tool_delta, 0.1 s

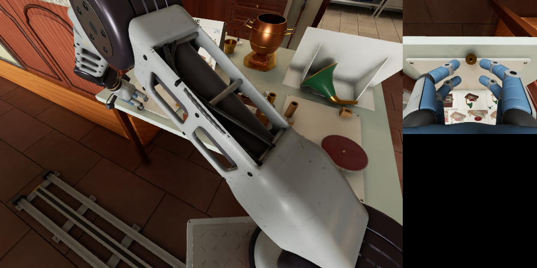R -278 510 573, 20 89 40, -90 0 43, 36, tips 19 -26 147, 18 26 146, -18 26 146, -18 -26 147. Base. Head -3 53. Camera 555, 0 79 61, 100 0 0

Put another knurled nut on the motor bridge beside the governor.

R499503510502500502501t500500500i500500500m500500500r500500500 B500500500
